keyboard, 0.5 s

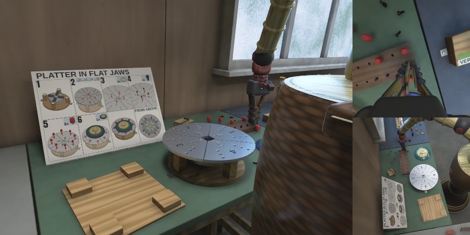R 364 339 1016, 1 100 0, 96 -1 28, 8. Camera 1202, 1 32 95, 100 -3 0

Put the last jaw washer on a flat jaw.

> a5 r30 s5 q1 x2
